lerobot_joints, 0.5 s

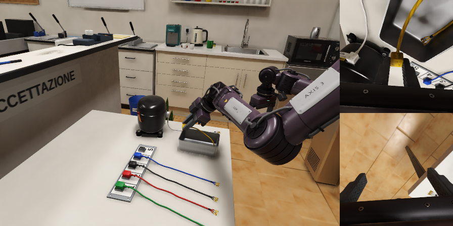R joints 18 -7 -23 81 4 -100 20, 512 -39 104, 0 0 -100, 0 100 0, 110. L joints 22 26 -34 82 1 -72 99, 618 276 98, 48 35 -81, -85 43 -31, 21. Torso joints 845. Camera -52 745 537, 78 -45 -43, -48 -88 5
{"right_j1.pos": 18.0, "right_j2.pos": -6.9, "right_j3.pos": -23.0, "right_j4.pos": 81.2, "right_j5.pos": 4.3, "right_j6.pos": -100.4, "right_j7.pos": 19.8, "right_grip.pos": 100, "left_j1.pos": 21.6, "left_j2.pos": 26.2, "left_j3.pos": -33.8, "left_j4.pos": 82.3, "left_j5.pos": 1.0, "left_j6.pos": -72.2, "left_j7.pos": 98.9, "left_grip.pos": 19, "t1.pos": 845.3}

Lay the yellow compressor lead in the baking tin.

{"right_j1.pos": 18.0, "right_j2.pos": -6.9, "right_j3.pos": -23.0, "right_j4.pos": 81.3, "right_j5.pos": 4.3, "right_j6.pos": -100.5, "right_j7.pos": 19.8, "right_grip.pos": 100, "left_j1.pos": 25.4, "left_j2.pos": 20.4, "left_j3.pos": -40.4, "left_j4.pos": 69.9, "left_j5.pos": 8.0, "left_j6.pos": -70.8, "left_j7.pos": 109.1, "left_grip.pos": 0, "t1.pos": 844.6}
